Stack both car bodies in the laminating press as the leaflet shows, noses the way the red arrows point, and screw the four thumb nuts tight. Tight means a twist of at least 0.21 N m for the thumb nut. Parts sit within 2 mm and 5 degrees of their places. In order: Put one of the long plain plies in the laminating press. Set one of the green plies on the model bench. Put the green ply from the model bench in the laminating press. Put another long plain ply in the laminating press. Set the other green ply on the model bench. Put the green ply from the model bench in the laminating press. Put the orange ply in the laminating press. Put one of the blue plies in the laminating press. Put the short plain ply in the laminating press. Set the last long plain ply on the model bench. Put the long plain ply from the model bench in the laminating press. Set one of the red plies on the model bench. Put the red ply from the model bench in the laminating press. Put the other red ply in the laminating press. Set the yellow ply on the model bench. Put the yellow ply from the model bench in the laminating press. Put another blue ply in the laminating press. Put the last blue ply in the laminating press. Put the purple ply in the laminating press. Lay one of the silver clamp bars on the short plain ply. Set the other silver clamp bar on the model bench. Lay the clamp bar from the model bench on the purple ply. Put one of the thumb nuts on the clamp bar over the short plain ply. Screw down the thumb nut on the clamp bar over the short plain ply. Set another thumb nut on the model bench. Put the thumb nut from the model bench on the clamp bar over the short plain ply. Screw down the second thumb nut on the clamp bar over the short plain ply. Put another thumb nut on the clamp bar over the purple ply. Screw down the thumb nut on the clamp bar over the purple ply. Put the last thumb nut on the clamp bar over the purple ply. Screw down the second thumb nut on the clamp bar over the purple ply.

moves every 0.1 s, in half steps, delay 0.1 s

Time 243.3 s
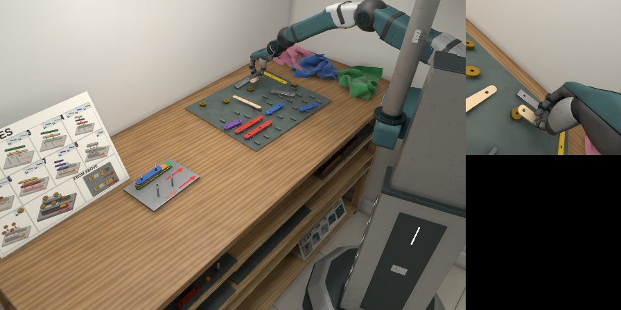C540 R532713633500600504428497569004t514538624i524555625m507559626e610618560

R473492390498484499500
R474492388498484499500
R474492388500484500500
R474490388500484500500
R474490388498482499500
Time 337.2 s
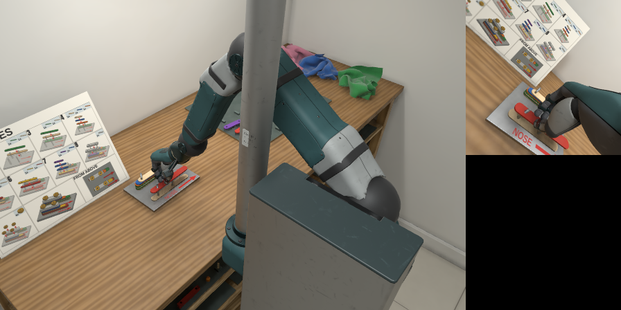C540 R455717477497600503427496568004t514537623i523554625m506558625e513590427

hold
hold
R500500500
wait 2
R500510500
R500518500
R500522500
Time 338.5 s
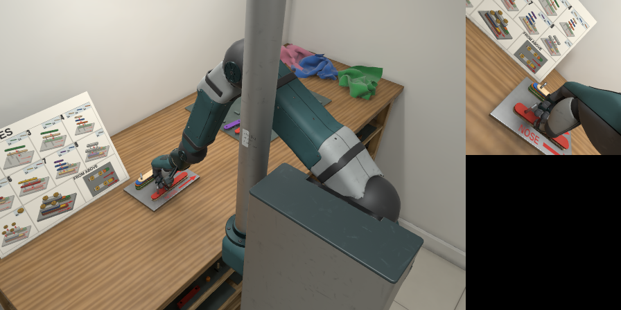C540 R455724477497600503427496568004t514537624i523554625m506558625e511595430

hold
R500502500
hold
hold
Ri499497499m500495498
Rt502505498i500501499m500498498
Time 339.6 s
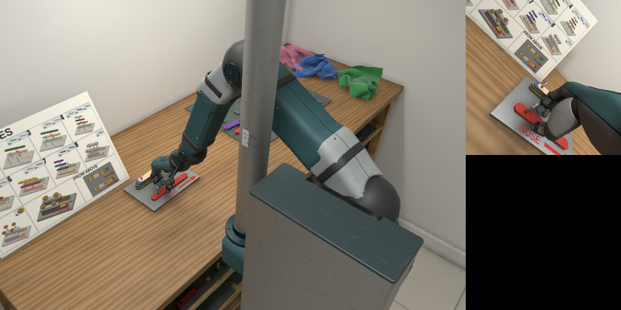C540 R455724478497600503427496568023t515528624i524565625m506566625e511596430

hold
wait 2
R500496498
R500480498
R500460500
R500440502
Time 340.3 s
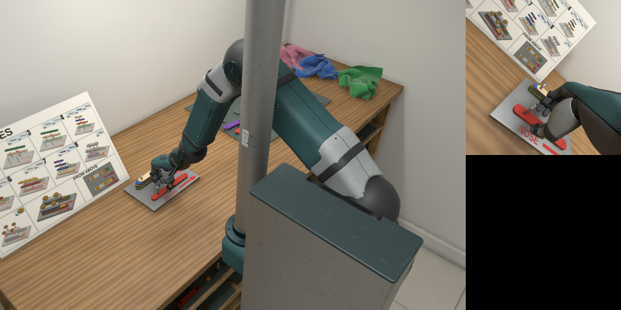C540 R455720477497600503427496568024t515527625i524566625m506566625e512592428

R497430508
R481446527498502498500
R464470544494502497500
R460490550495504495500
R468498541496502497500
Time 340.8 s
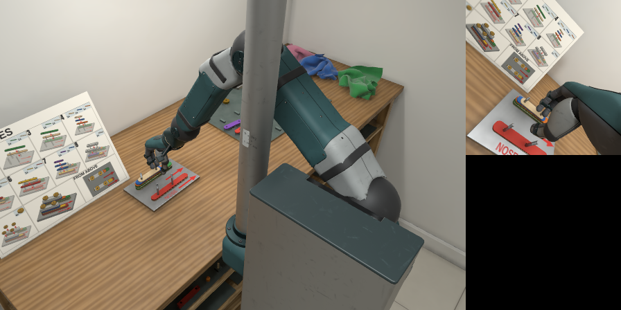C540 R449709485499600501428499569024t515527625i524566625m506566625e514590428

R484500523
R494500509500500500500
hold
hold
R502500500
B505500501
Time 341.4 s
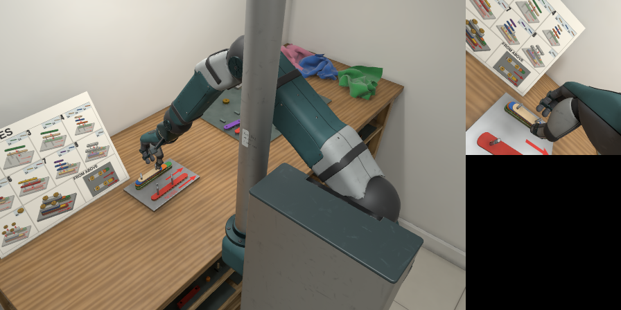C540 R447709488500600500428500570024t515527625i524566625m506566625e513592429

B513500501
B523500501
B532500500
B541500500
B549500501
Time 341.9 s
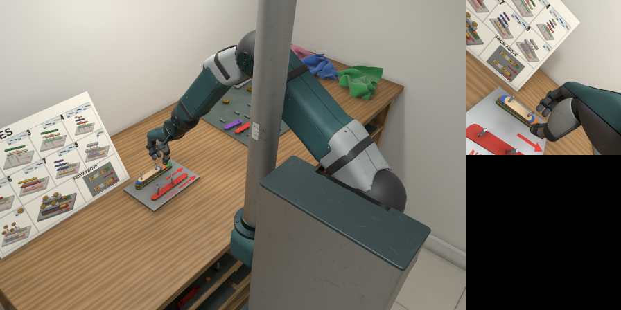C540 R452709494500600500428500569024t515527625i524566625m506566625e519592435

B556500501
B562500501
B566500501
B570500501
B571500501
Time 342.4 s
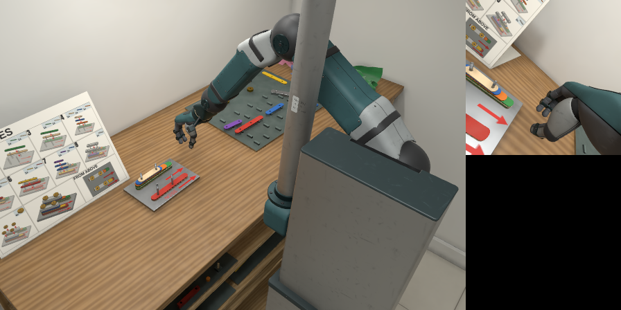C540 R474709519500600500428500569024t515527625i524566625m506566625e543592463

B572500501
B570500501
B569500501
B565500500
B560500500
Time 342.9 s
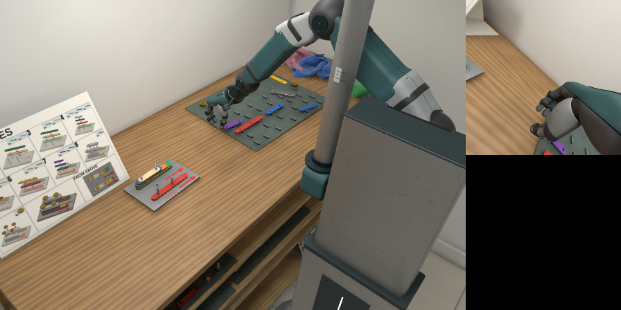C540 R498709547500600500428500569024t515527625i524566625m506566625e567592491

B553500501
B546500501
B539500500
B530500500
B521500500
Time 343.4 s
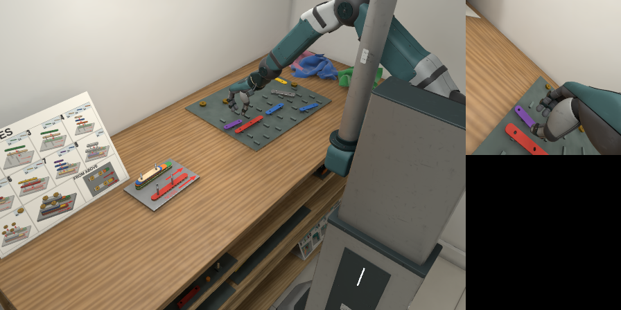C540 R513709565500600500428500569024t515527625i524566625m506566625e580592506

B510500500
hold
hold
R505514493 B500500500
R512530488
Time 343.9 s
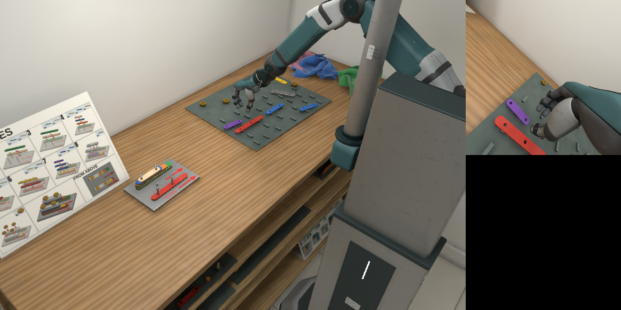C540 R517709568500600500427500569024t515527625i524566625m506566625e583592510

R516544481
R514550478498502502500
R511546484
R508540491
R503534496
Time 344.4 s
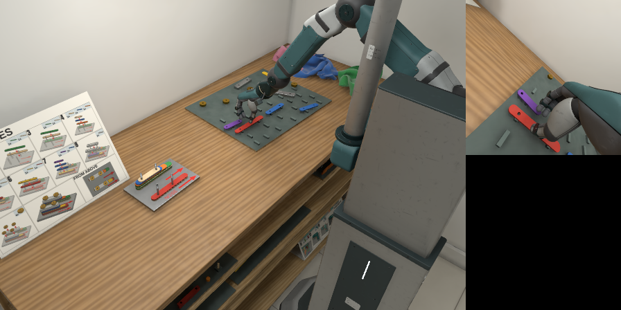C540 R520721564499600499428500570024t515527625i524566625m506566625e581597512

R500528498
R500516498
hold
R502500500
hold
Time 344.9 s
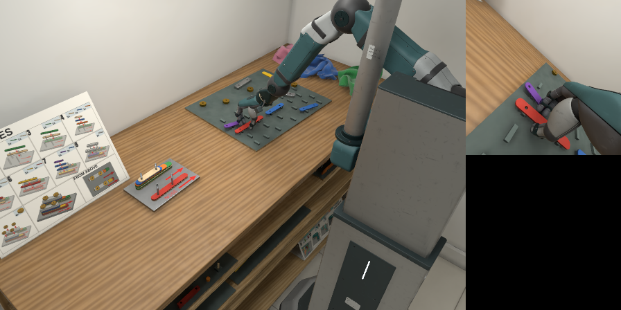C540 R520726564499600499428500570024t515527625i524566625m506566625e580600513

hold
R500500500
Rt500506500i500495500m500495500
hold
Rt500506500i500495500m500495500
Rt500502500i499499500m500499500
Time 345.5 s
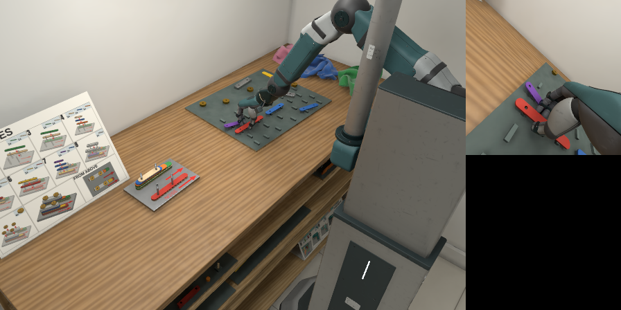C540 R520726564499600499428500570017t515530625i525562626m506563626e580600513

Rt501510497i499496499m500497498
Rt502517494i498493497m500493496
Rt502522492i498490496m500490496
Rt502520493
Ri499489497
Rm499490496
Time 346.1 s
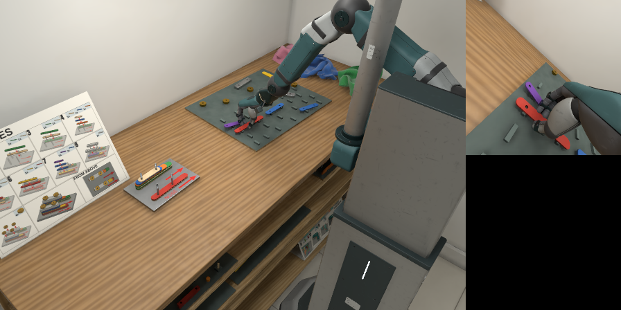C540 R520726564499600499428500570015t515533624i523562625m507562625e580600513

hold
hold
R500488500
R500474500
R500452498
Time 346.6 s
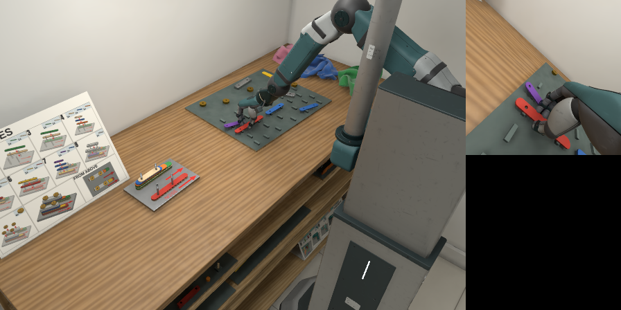C540 R520724564499600499428500570014t515532624i524562625m506562625e581599512

R500436490500498500500
R497436465502494500500
R493448440502490500500
R492464435502490500500
R494476444502490500500
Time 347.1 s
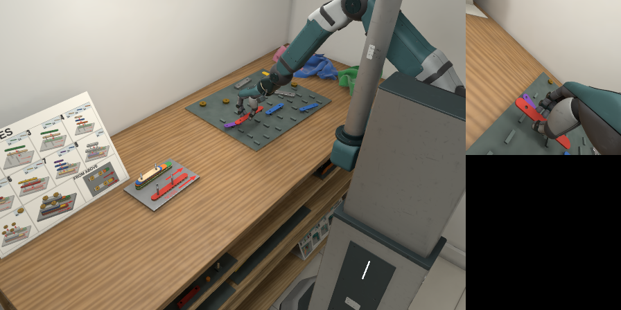C540 R519710556499600501425499566014t515532624i524562625m506562625e584586504

R496490467
R496496487
hold
hold
hold
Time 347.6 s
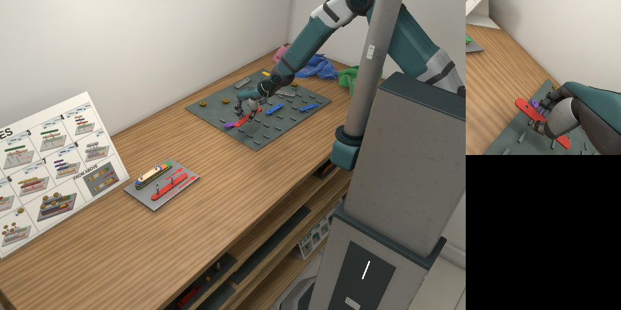C540 R518708550498600501422498563014t515532624i524562625m506562625e584584502

B495500500
B486500500
R498500498500500500500 B475500500
B465500499
B455500499
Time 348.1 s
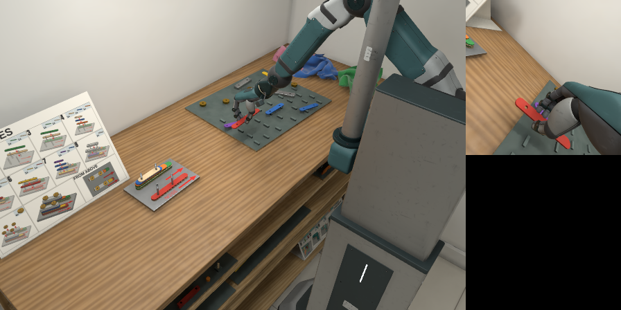C540 R513708545498600501422498563014t515532624i524562625m506562625e578584495

B447500499
B440500499
B436500499
B432500499
B430500499
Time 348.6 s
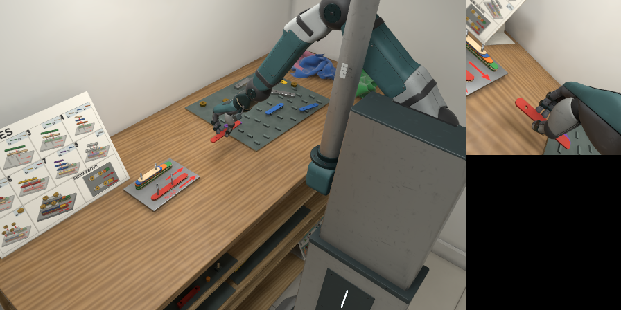C540 R494708522498600501423498563014t515532624i524562625m506562625e557584472

B429500499
B431500499
B434500499
B439500499
B446500500
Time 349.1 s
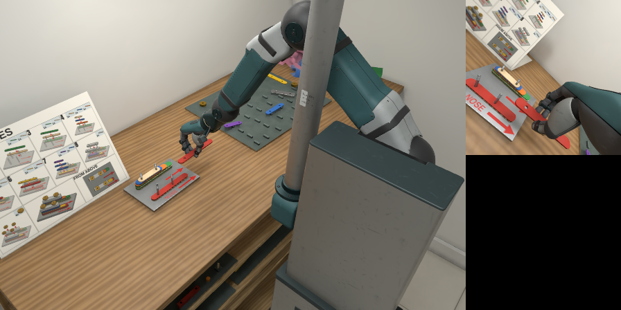C540 R471708496498600501423498564014t515532624i524562625m506562625e534584445

B453500500
B462500500
B471500499
B482500500
hold
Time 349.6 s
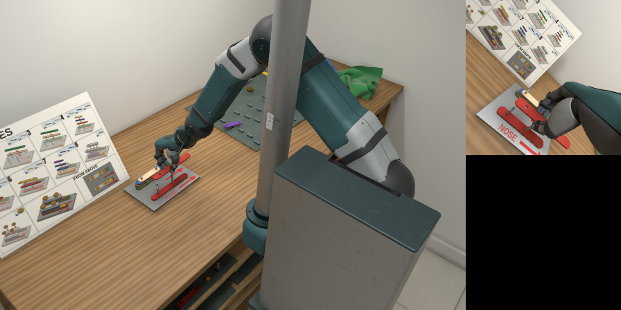C540 R457708480498600501423498564014t515532624i524562625m506562625e522584431

hold
hold
R499510496 B499500500
R498522491500500502500
R499526494
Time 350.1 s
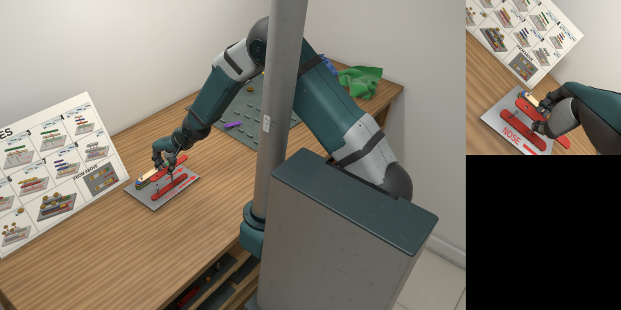C540 R457709479498600501423498564014t515532624i524562625m506562625e522585431

R500520498
R500510500
hold
hold
hold
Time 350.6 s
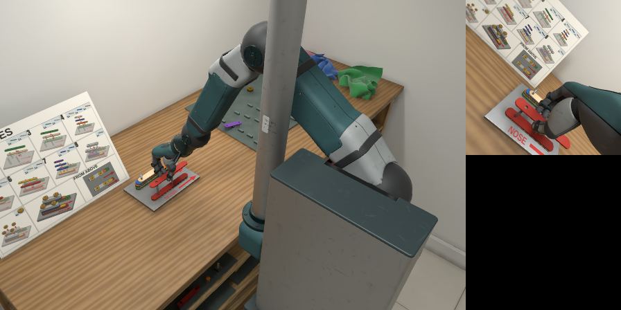C540 R456713478498600501423498564014t515532624i524562625m506562625e520587432

hold
hold
hold
R502500500t501520493
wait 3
R500502500498502498500
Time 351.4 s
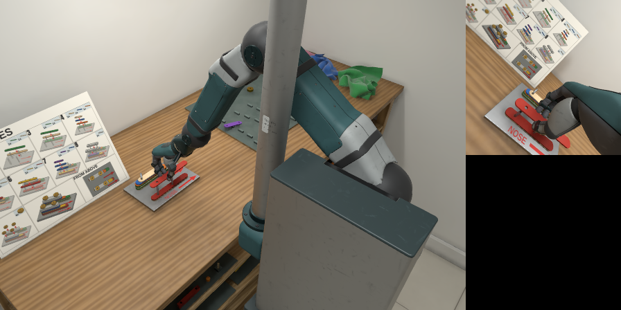C540 R456713478498600501423498564014t515532624i524562625m506562625e520587432

R500504500496502497500
R500506500496502497500
R500504502
R500504502
hold
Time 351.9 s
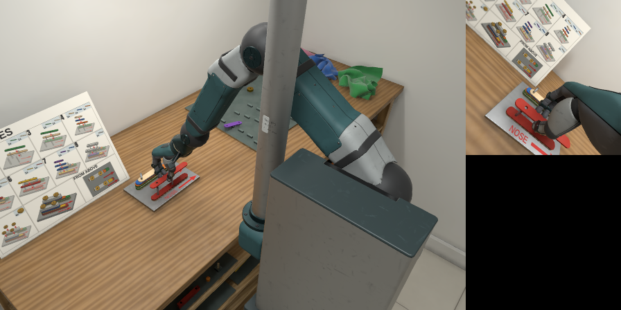C540 R456714479499600499424500565014t515532624i524562625m506562625e519588433

hold
R503502496
R502502498
R500502500
R500502500
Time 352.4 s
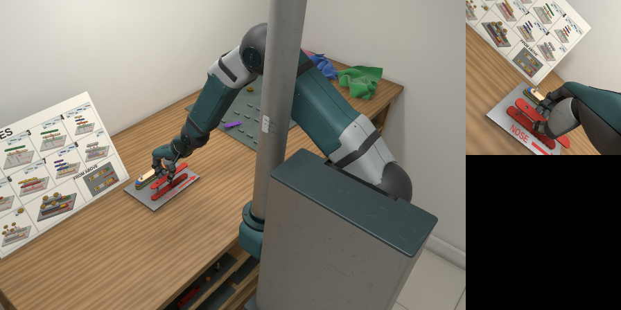C540 R456715478499600499424500565014t515532624i524562625m506562625e519589433

R500504500
hold
hold
hold
R500504500
R500510498
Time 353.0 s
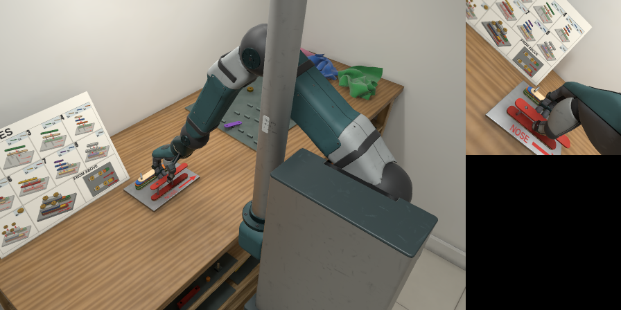C540 R456715478499600499424500565014t515532624i524562625m506562625e519589433

R500512498
R500510500
R500508500
R500506500
R500504500
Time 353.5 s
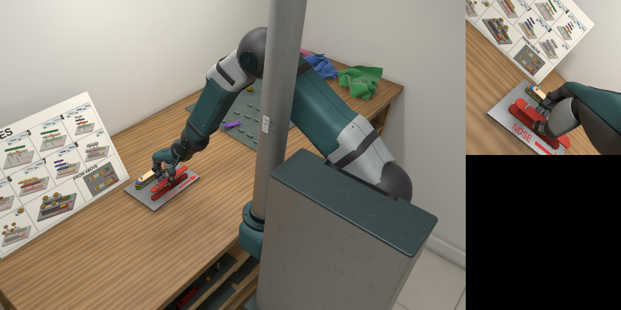C540 R456718478499600499424500565014t515532624i524562625m506562625e518591434

R500504500
hold
hold
hold
R500506500
R500514498
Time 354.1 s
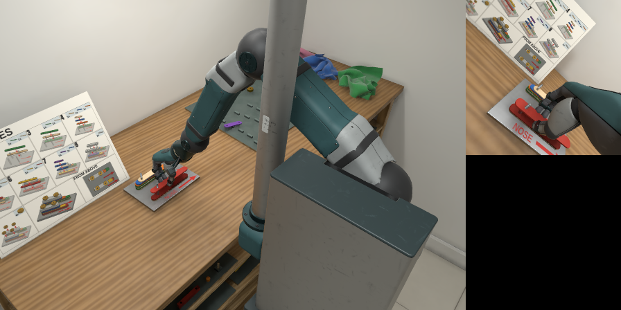C540 R456719478499600499424500565014t515532624i524562625m506562625e517592434

R500518498
R500516500
R500516500
R500516500
R500512500
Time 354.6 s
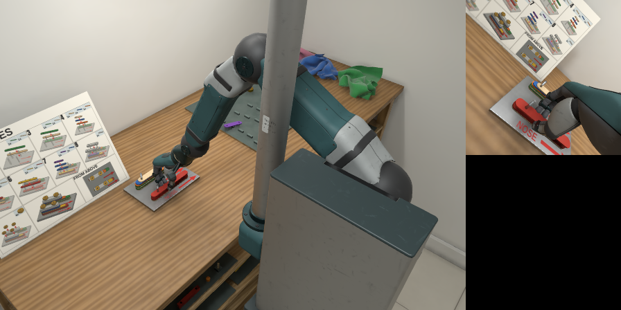C540 R456724478499600499424500565014t515532624i524562625m506562625e516595435

R502508500t503519493i498489496
hold
hold
hold
Rt501510497i499495498m500495498
Rt500501500i500500501m500500501
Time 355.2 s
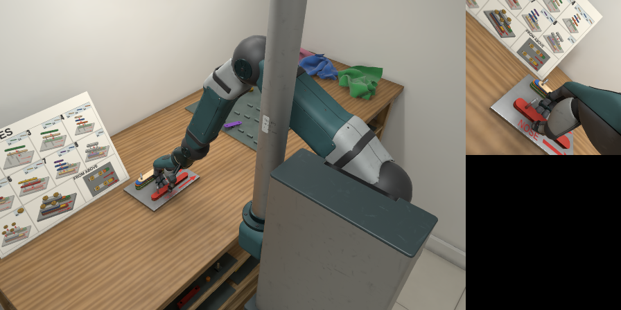C540 R456725478499600499424500565014t515532624i524561625m506562625e516596435

Rt500498500i500502500m500502500
Rt500496500i500504500m500504500
hold
hold
hold
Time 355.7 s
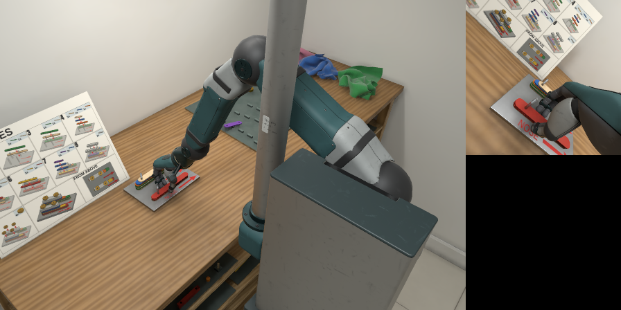C540 R456725478499600499424500565022t515528624i524565625m506565625e516596435

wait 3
R500490500
R500472500
R500454498
R500438498
R500436500
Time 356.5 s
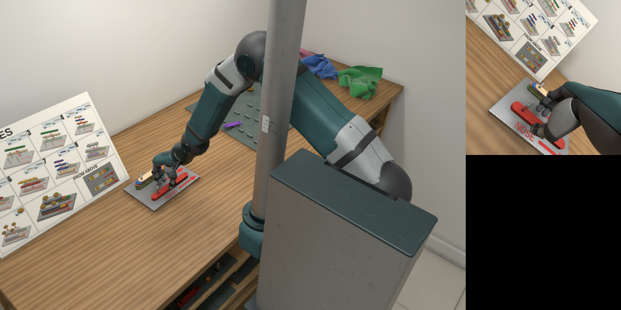C540 R456720478499600499424500565024t515527624i524566626m506566626e517592434

R500444500
R500462500
R500482500
hold
hold
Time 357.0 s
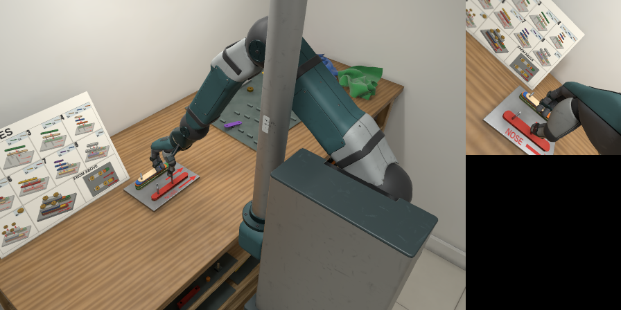C540 R456708478499600499424500565024t515527624i524566626m506566626e522584430

Ri499501500
Rt500496501i499506501m500497497
Rt500484502i497519502m499484486
Rt500471501i495528501m499477467
Rt501470498i496531497m499483457
Rt500476496i494521496m501493470
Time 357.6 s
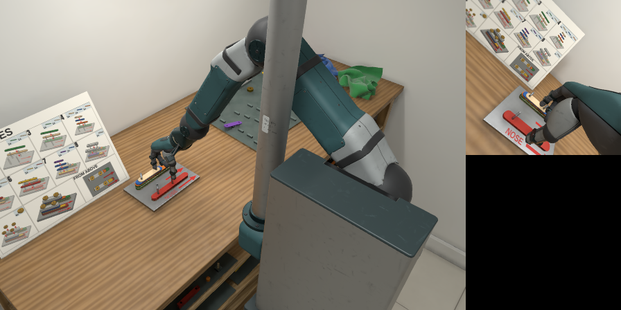C540 R456708478499600499424500565047t515506627i520590628m505545600e522584431

Rt500487497m501499486
Rm501500495
Rm500501496
R502500502t500510502i499494502
R509500520500508502500t500516501i499488502
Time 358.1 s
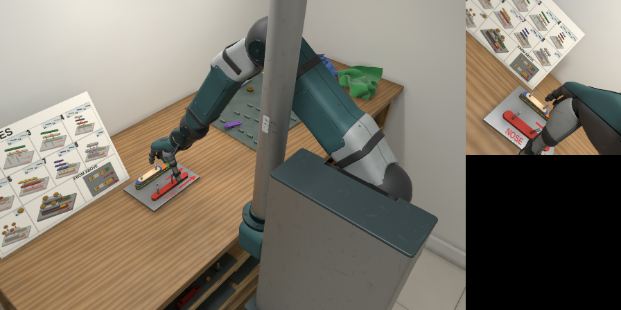C540 R456708478499600499424500565069t515490624i515605624m506543575e522584431

R519500542497518506500t500514499i500489501
R529500566496526511500t500510495i500489497
R535500584496532513500t500510488i500490491
R540500595495536515500t501511484i501487482
R542502601495538517500t501510487i501489485
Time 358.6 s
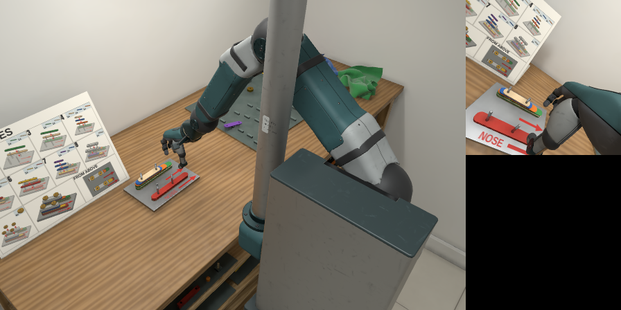C540 R463708495489599496442496581035t516513613i515582616m506543575e526587438

R544502604495538517500t501512493i501490492
R546500604497538518500t500503500i500501501m500500499
R546502602497536518500t500504499i501495499m500500498
R546502602496536520500i501495499m500500499
R547502600498534520500
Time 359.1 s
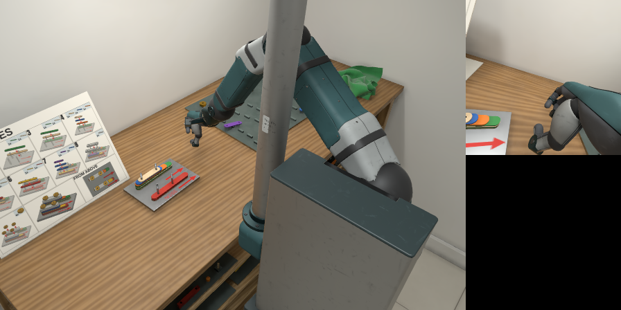C540 R474708522472596499473493596020t516522607i517572608m506543573e532593449

R547502600498534520500m500500501
R546502602498532520500t500499500
R546502602498532520500t501503499i501495498m500500499
R547502600498530520500t501501500i500499500m500501500
R547502600500530520500t500503499i500497499m500500499
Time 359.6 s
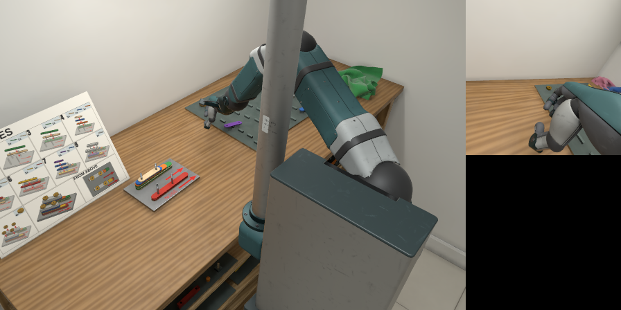C540 R485709548456589508504493600016t517525606i518567606m506543573e539604459

R547502600500530520500t500500501i499502501m500500501
R547502600500528520500
R547502600502528521500
R545504598502526521500
R543504595502526521500
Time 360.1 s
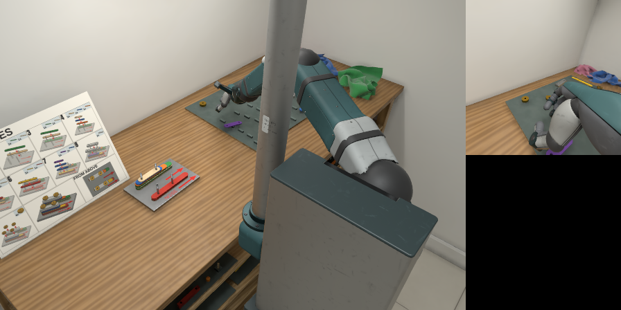C540 R496709574444580520530496595016t517525607i517569607m506543574e545620467

R541502589502524521500
R533502573503518517500
R526500556502514513500
R515500531
hold
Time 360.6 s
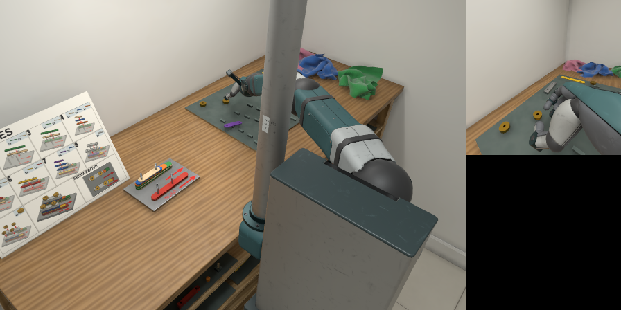C540 R503709591438572530544501590017t517525607i517569607m506543574e549638470

hold
hold
B501500500
B506500500
B514500500
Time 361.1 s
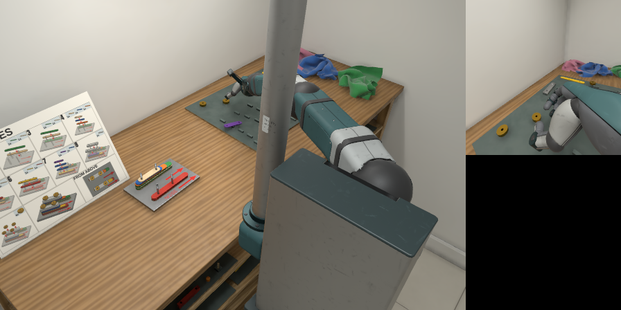C540 R504709591438572530544500590017t517525607i517569607m506543574e549640470

B525500500
B535500500
B544500499
B552500499
B559500499
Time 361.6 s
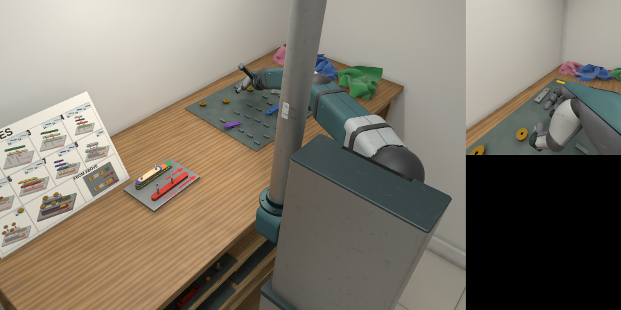C540 R517709606438572530544500590017t517525607i517569607m506543574e563640485

B564500500
B568500500
B570500500
B571500499
B570500499
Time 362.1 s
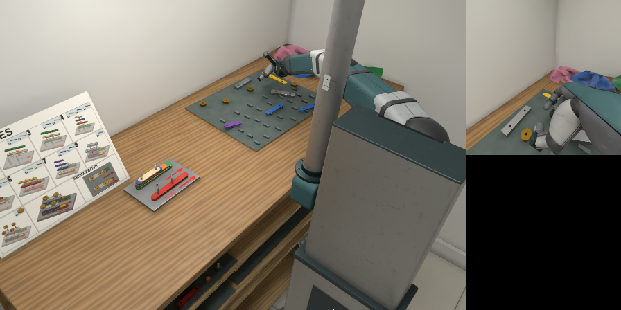C540 R538709630438572530544500590017t517525607i517569607m506543574e581640506

B567500499
B561500499
B555500499
B548500500
B540500500
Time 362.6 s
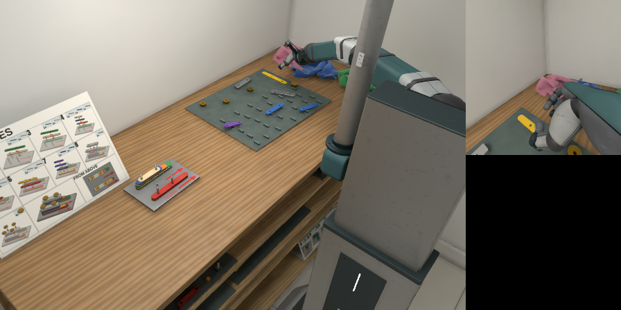C540 R560710655438572531544500590017t517525607i517569607m506543574e604640531

B531500500
R500498498 B520500500
B509500500
hold
hold
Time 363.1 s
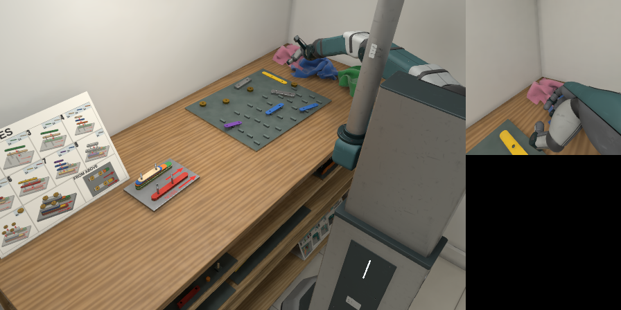C540 R568709663438572531544500590017t517525607i517569607m506543574e613640542

R492516486500498500500 B500500500
R486534475
R478550464500496500500
R473558457500494500500
R475560459500494500500
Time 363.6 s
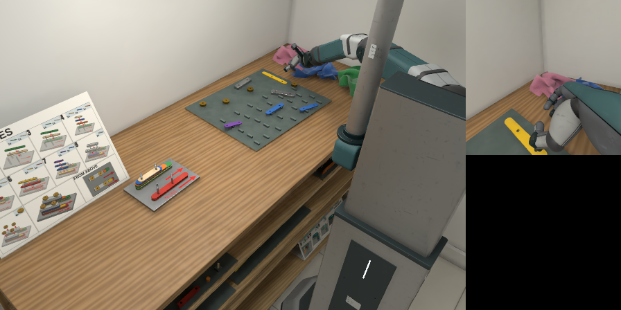C540 R565717658437572529542500591017t517525607i517569607m506543574e612639541

R481556470500496500500
R491548484
R495536493
R498520498
hold
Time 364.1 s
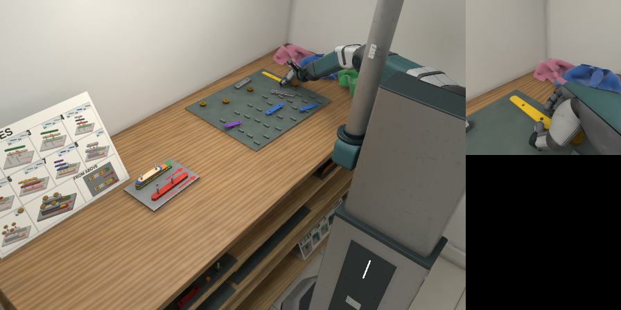C540 R561730652437572528540500592017t517525607i517569607m506543574e610645540

hold
hold
R500500500
R500504500
R500506500
R502506498
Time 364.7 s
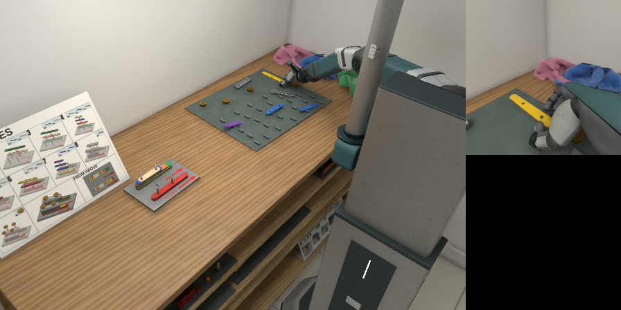C540 R561731652436572528540500592017t517525607i517569607m506543574e610648540

R502506498
R500506500
R500508500
hold
R500500500i500501501
